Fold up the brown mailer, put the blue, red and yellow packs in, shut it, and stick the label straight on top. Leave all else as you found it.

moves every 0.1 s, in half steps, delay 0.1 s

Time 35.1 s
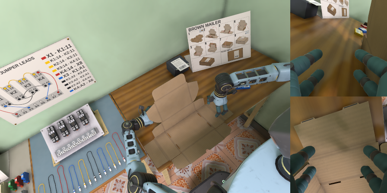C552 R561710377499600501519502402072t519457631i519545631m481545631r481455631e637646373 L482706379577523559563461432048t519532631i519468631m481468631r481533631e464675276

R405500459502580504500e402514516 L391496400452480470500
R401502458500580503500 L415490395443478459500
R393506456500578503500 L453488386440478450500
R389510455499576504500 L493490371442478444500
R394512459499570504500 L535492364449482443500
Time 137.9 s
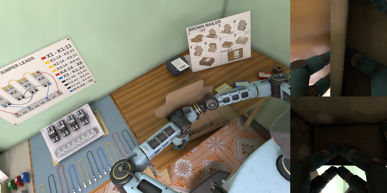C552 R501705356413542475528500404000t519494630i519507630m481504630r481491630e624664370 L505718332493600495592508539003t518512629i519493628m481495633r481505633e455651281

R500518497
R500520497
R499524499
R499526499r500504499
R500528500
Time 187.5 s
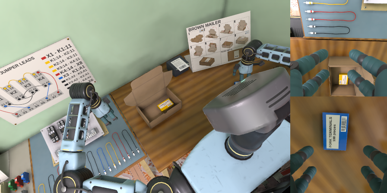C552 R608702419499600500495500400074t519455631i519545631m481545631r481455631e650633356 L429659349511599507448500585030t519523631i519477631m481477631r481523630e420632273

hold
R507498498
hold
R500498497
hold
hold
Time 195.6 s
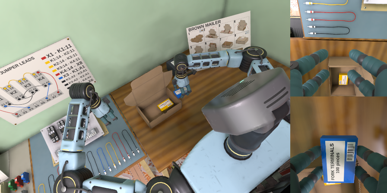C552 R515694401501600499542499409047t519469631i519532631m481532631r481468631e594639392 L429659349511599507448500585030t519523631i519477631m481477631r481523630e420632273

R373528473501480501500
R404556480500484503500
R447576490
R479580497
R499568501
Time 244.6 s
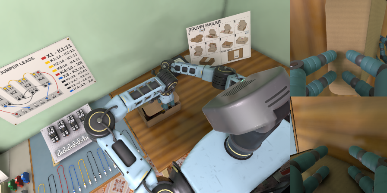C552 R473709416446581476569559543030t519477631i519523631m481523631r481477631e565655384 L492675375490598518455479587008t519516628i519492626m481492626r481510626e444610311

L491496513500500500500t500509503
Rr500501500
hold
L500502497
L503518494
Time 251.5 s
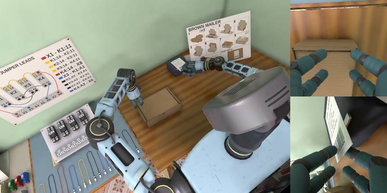C552 R530702454411534531532594489005t519491631i519512631m481514631r481488631e622667375 L453687386499600501454499589034t519525631i519475631m481475631r481525631e439623310

Ri500495500m500496500r500505500
Rt500501499i500499500m500496500r500505500
Ri500500499m500496500r500504500
Ri500500499m500496500
R501494493t500503499i500495498m500498499r500503498
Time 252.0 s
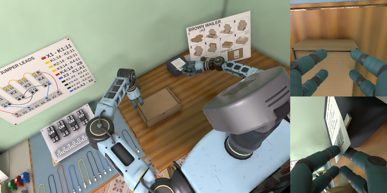C552 R530702454411534531532594489000t519494631i519510632m481508631r481494631e622667375 L453687386499600501454499589034t519525631i519475631m481475631r481525631e439623310

R504490490t500507498i500488496m500492496r500509496
R508480483t500510496i500483493m500486493r500515492
R512470475t500511494i500482491m500485492r500516491
R516452468t500512494i500483491
R517440467r500515492
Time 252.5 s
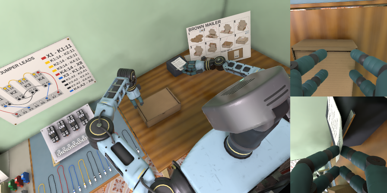C552 R531699452411534531532594489000t519496631i519508631m481507631r481496630e625665374 L453687386500600501454499589034t519525631i519475631m481475631r481525631e439623310

R518426462t500511495i500484492
R520420461
R517426464
R513440471
R506462481 L498498496
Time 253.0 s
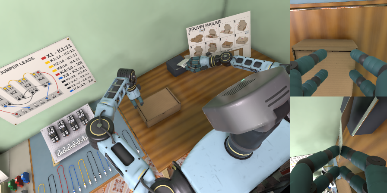C552 R535685444412534532532594489000t519496631i519507631m481507630r481496630e635653371 L453687386500600501454499589034t519525631i519475631m481475631r481525631e439623310

hold
hold
hold
hold
R482494472494500500500 Lt500495500i500506500m500506500r500494500
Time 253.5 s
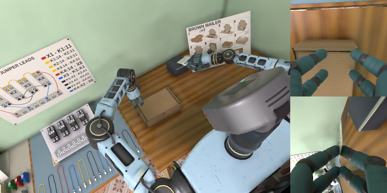C552 R536680443411534532532594489000t519496631i519507631m481507630r481496630e637650370 L453687386500600501454499589034t519525631i519475631m481475631r481525631e439623310

R461490448489500500500 Lt500498501i500502500m500502500r500498500
R437486418483502501500 L500500494t500495499i500509498m500508498r500491498
R422482399480504501500 Lt500496500i500505500m500505500r500495500
R412480386477504501500 Lt500495500
R407478382475504501500 Li500503501m500503501r500497501
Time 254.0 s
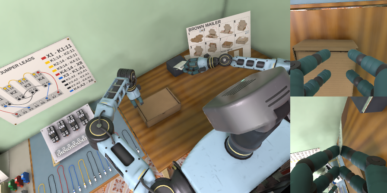C552 R527679431412537530532593480000t519496631i519507631m481507630r481496630e637647371 L453687386499600501454499589023t519520630i519481630m481481630r481519630e438623310

R406480381475504501500 Lt500496500i500503500m500503500r500497500
R409480384475506501500 Lt500496499i500507498m500506498r500493498
R409480384475506501500 Lt500498500i500502500m500502500r500498500
R410480385475506501500e428558531 Lt500496499i500507498m500506498r500493498
R409482384475506501500e411562532 Lt500501501i500498501m500498501r500502501
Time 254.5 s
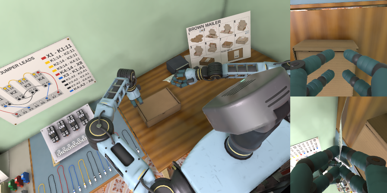C552 R507675406413541525531588463000t519496631i519507631m481507630r481496630e630652376 L453687385499600501454499589012t519515630i519487630m481486630r481513630e438623310

R412490386475506501500 Lt500501501i500498501m500499501r500502501
R428522401479504499500
R449558423483504501500 L503498500
R475586450 L519496509
R493592472 L542496522e531496528
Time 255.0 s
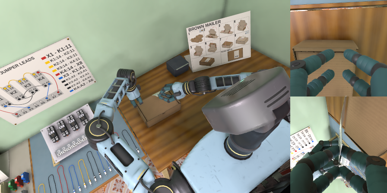C552 R490677384414545521529580447000t519496631i519507631m481507630r481496630e612666380 L453687385500600501454499589013t519515631i519486631m481486631r481514631e438623310

R504580487 L567496537
R505560494 L583494549
R504534496 L589494551
L581494547
L568496538
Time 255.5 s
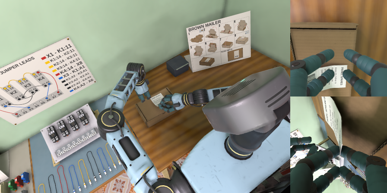C552 R489692381413545521528579446000t519496631i519507631m481507630r481496630e613674374 L466686394499600500454499589013t519515631i519486631m481486631r481515631e449623319

R500500497 L552496529
L532496516
L514498505
hold
hold
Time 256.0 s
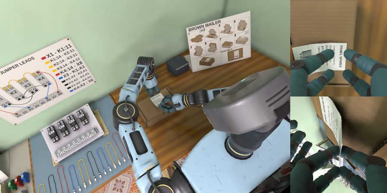C552 R489693381413545521528579446000t519496631i519507631m481507630r481496630e613674374 L477685400499600500454499589013t519515631i519486631m481486631r481515631e459624325

L514522499
L527546500
L531564501
R500498500 L523564502
L513554501
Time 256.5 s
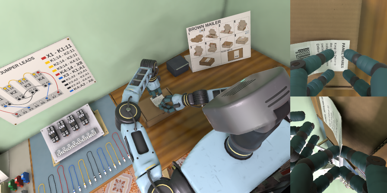C552 R489693381413545521528579446000t519496631i519507631m481507630r481496630e613674374 L480692400499600500454499589013t519515631i519486631m481486631r481515631e461628326

R497498500 L504540498
L500528497
L498520496
L501518496
L501520496
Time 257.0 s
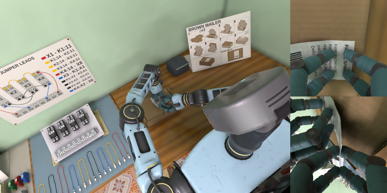C552 R489693381413545521528579446000t519496631i519507631m481507630r481496630e612674374 L481699401499600501454499589012t519515631i519486631m481486631r481515631e462632327

hold
L500520494
Li500498501
Lm500499501
hold
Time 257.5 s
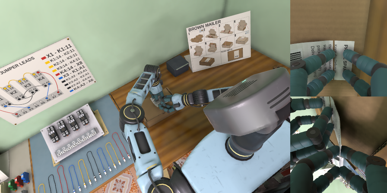C552 R489693381413545521528579446000t519496631i519507631m481507630r481496630e612674374 L481700401499600502454498589012t519514631i519486631m481486631r481514630e462632327

Rt500509496i501488495m500489495r500511495 Lr500501501
Rt500503498i500496498m500496498r500504498 Li500497501
R500498500t500499500i500501500m500501500r500499500 Lm500498501
R500496500t500497500i500503500m500503500r500497500e500492506
R500494500t500495500i500505500m500505500r500495500
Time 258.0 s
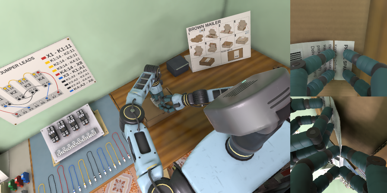C552 R489693381413545521528579446000t519495631i519508631m481508631r481495631e612674374 L481700401499600502454498589012t519514631i519486631m481486631r481514630e462632327

R499494499t500482500i500517499m500516500r500484500 Lt500502502r500502502
R500494497i500519499m500513500 Li500496501
R501494493i500518498r500488500 Lm500498501
R504494490i500513498m500504500r500494500 Lm500498501
R512494492499500499500 Li500497501
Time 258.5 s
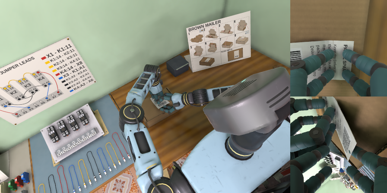C552 R489692382413545521528579446031t519478631i519525631m481521631r481480631e612673375 L481700401499600502454498589012t519513631i519485631m481485631r481513631e462632327

R520494496 Lt500505502r500504502
R525494499i500504499 Lr500505502
R525496499i500501499 Lt500507502i500499501r500506502
R530498497i500500499 Li500500501
R531496496i500499500 Lt500508502r500507502
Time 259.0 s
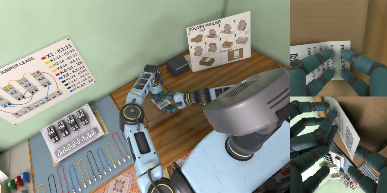C552 R492691381413545521528579446038t519477631i519531630m481523631r481477631e615672375 L482700401500600501454499589013t519512631i519483631m481485631r481512631e462632327

R537496496i500498500 L496520499i500502500m500499500
R539494495i500497500 Lt499508502i500503500r500507502
R535498500i500494500 Lr500507502
R527500503 Lt500507502i500503500
R521500503 Lt500507502
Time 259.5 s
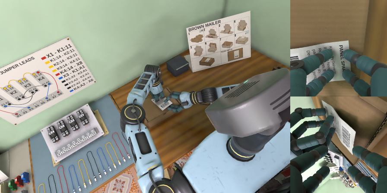C552 R500690381413545521528579446035t519477631i519527631m481523631r481477631e623668373 L482700400499600501454499589014t518514631i519484631m481485631r481514631e463632327

R516500504 Lr500507502
R507500501 Li500503500r500507503
Ri500499501
Li500504500r500507503
Lm500499501
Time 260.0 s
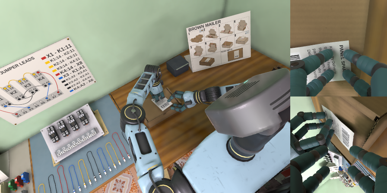C552 R503690381413546521528579446031t519477631i519524631m481523631r481477631e627665372 L482700400499600501454499589015t518515631i519484631m481485631r481514631e463632327

hold
Lt500506502m500501500
Li500504499
R496502504 Lr500507503
R495504506 Li500505499
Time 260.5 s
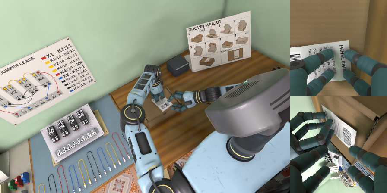C552 R503690381414546521528579446031t519477631i519523631m481523631r481477631e627665372 L482700400499600501454499589015t518515631i519484632m481485631r481514631e462632327

R495504506 Lr500508503
Lt500506503i500499500
Li500497500r500509503
hold
hold
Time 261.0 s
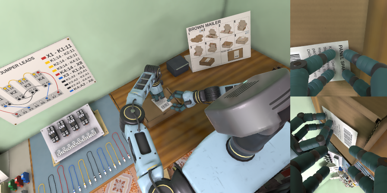C552 R503690381414546521528579446031t519477631i519523631m481523631r481477631e626665373 L482700401499600502454498589011t518514631i519487631m481485631r481513631e462632327

R509498508 L496512499t500517502i500491500m500491500r500519502
R525494517 L496504499t500518502m500489500r500521502
R545490528 L494496500t500520501r500522501
R559486533 L499488499t500512500m500496500r500518501
R571482535 L515482489499500501500r500507500
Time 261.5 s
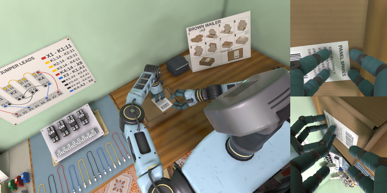C552 R506689384414546521529579445031t519477631i519523631m481523631r481477631e630661372 L482699401499600501454498589032t518527632i519479631m481477631r481527632e462632327

R575478534 L537478477499500504500t500493499i500505499m500506499r500491499
R571480532 L555482466499498507500t500484497i500512496m500514496r500478495
R562482530 L564490463498498509500t500494499i500499500m500501500r500494499
R549486526 L562500465t500499499i500498500m500499500r500498499
R538488521 L555506469497500506500t500502501i500493502m500493502r500503501
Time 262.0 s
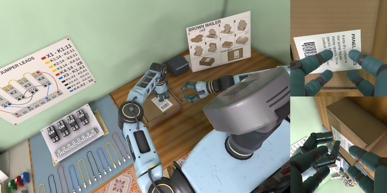C552 R522686392414546521529579445031t519477631i519523631m481523631r481477631e642643366 L489696397496600500453498588021t518522630i519484629m481484629r481520630e462628327

R523492513 L537512477
L519514488i500497501
L505514494t500499500
R498500496 L500512497
L498508496
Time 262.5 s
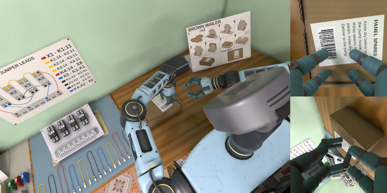C552 R527684395414546521529579445031t519477631i519523631m481523631r481477631e645637364 L497698393493600499453497588030t518524631i519478631m481477631r481524631e464628328

hold
L500502497
hold
hold
hold
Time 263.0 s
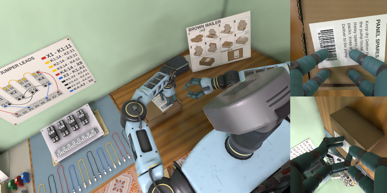C552 R527684395414546521529579445031t519477631i519523631m481523631r481477631e645637364 L497700393493600499453498588030t518523631i519477631m481477631r481523631e464628328

hold
hold
R500500494
R501498490
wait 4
L498498496497500503500
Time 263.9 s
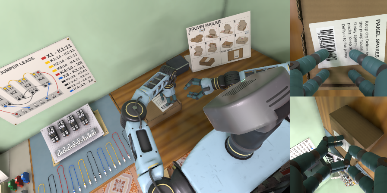C552 R527684394414546521529579445031t519477631i519523631m481523631r481477631e645637363 L497700393493600499453498588030t518523631i519477631m481477631r481523631e464628328

L496498496496498507500
L496500496496498507500
L497502497
hold
L498498496
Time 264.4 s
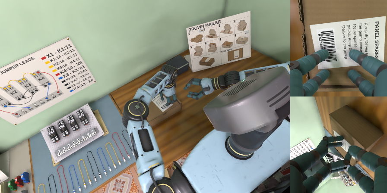C552 R527684394414546521529579445031t519477631i519523631m481523631r481477631e645637363 L497700393490599497453498588030t518523631i519477631m481477631r481523631e466628329

hold
Lr500500501
L500500497
hold
L500500497
hold
L500500497503502503500
L498500496507502507500
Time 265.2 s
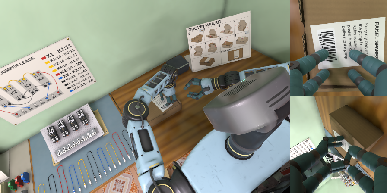C552 R527684394414546521529579445031t519477631i519523631m481523631r481477631e645637363 L497699393490599497453498588030t518523631i519477631m481477631r481523631e466628329

L497500494507502507500
L493500493
L490500493r500500499
L487500493
L490502493
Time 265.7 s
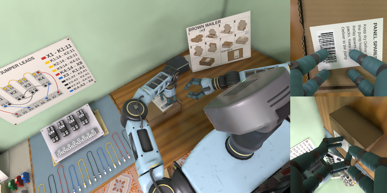C552 R527684394414546521529579445031t519477631i519523631m481523631r481477631e645637363 L496699393487599501454493588030t518523631i519477631m481477631r481523632e465627328

L490502493
L490502493
L488502492
L490502493
L491502495
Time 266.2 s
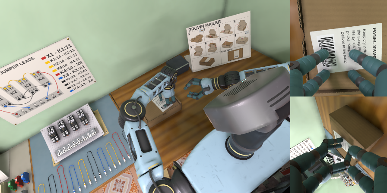C552 R527684394414546521529579445031t519477631i519523631m481523631r481477631e645637363 L494699392487599500454493588030t518523631i519477631m481478631r481523631e463626327

Lm500498500
L496502496m500498501
hold
Lm500497501
L497500497501500501500
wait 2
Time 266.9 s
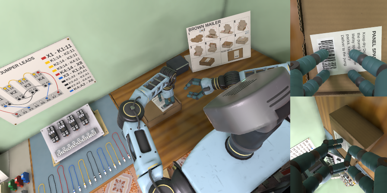C552 R527684394414546521529579445031t519477631i519523631m481523631r481477631e645637363 L493699391487599501454493588030t518523631i519477631m481478631r481523631e462626327

L498496496m500497501
L501490499
L514484505505500491500m500497501
L530482514511500483500m500501500
L543488521515500475500
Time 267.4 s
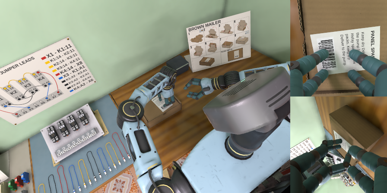C552 R527684394414546521529579445031t519477631i519523631m481523631r481477631e645637363 L494698392487599501454493588030t518523631i519477631m481475632r481523631e462626327

L549494523514500472500
L545502522513500474500
L538506518512500478500
L523512510508500486500
L510512504
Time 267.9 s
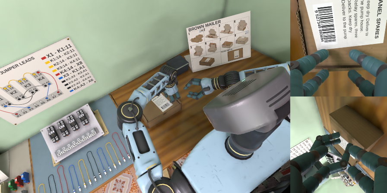C552 R527684394414546521529579445031t519477631i519523631m481523631r481477631e645637363 L504697397505599511452493588030t518523631i519477631m481476631r481523631e461628327

L501510499
L498506496
L497504494
L494502495
L493500493
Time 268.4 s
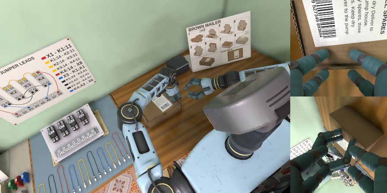C552 R527684394414546521529579445031t519477631i519523631m481523631r481477631e645637363 L505699398508599512452493587030t518523631i519477631m481477631r481523631e461630327

L490500493
L488500492
L488500492
L490500491
L491500492i500499500
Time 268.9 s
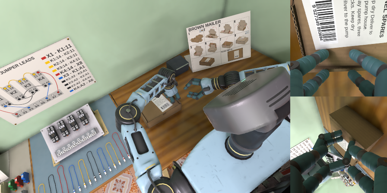C552 R527684394414546521529579445031t519477631i519523631m481523631r481477631e645637363 L504699397508599512452493587030t518523631i519477631m481477631r481523631e459629326

L493500493
L493500493
L493500493
hold
L496500496i500498501
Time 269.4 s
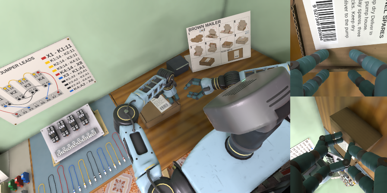C552 R527684394414546521529579445031t519477631i519523631m481523631r481477631e645637363 L502699396508599512452493587030t518523631i519477631m481477631r481523631e457629325

hold
hold
L501496499
R497500497500500497500 L501488499
R486502498494504483500 L487468491
R472504498487510467500 L465452479501500499500i500500499
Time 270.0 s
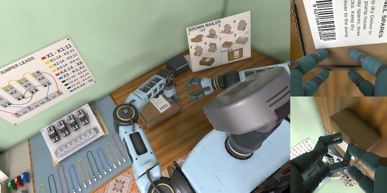C552 R527684394414547521529578445031t519477631i519523631m481523631r481477631e645637363 L502698396508599512452493587031t518523631i519476632m481477631r481523631e457629325

R455508499481516447500 L429454459503500494500i500501500
R442510501477522433500 L397468441504502487500
R435510500477526425500 L374484428503504481500i500501500
R432512500478530420500e292566600 L366496421505504477500
R432512497482532419500 L366504418505504474500
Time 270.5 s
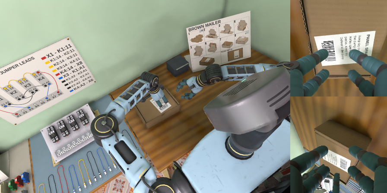C552 R517688395444580520548552429031t519477631i519523631m481523631r481477631e627654377 L484691386515598515453494588030t518523631i519477631m481477631r481523631e441625313

R433512499487532417500 L370510416505504474500
R438514497491532421500e289470532 L372520418505504474500e432532378
R443518497494530429500e318446512 L378534420506504476500e453534386
R460530499498522449500e376444503 L397556432508502477500
R477540501500514470500e426462498 L424574447508502480500
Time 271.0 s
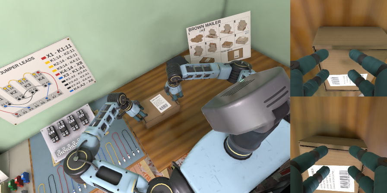C552 R505692395501598517550515414031t519477631i519523631m481523631r481477631e583654389 L457695369534592519454499589030t518523631i519477631m481477631r481523631e423631287

R493540502501506487500e469480499 L460580469504500487500
R501532501e489488500 L490570488
R504522501e497496500 L510544501
R504514501 L516520506500500500500
hold
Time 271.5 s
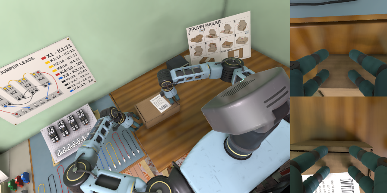C552 R503699396511598518547510412031t519477631i519523631m481523631r481477631e574648389 L450709365541589521454500589030t518523631i519477631m481477631r481523631e421639279

R501504499 L509500502
hold
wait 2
R499504499m500502501
R497504497
R494504495
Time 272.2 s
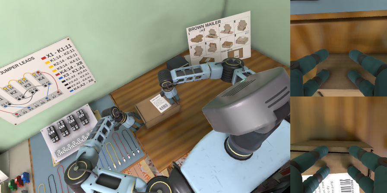C552 R503699395511598517547510412031t519477631i519523631m481522630r481477631e574648389 L451709365542589521455500589030t518523631i519477631m481477631r481523631e421639280

R493504493m500502502 Lr500500501
R493504493
R491504495m500503502
R491504495
R490504493m500504502
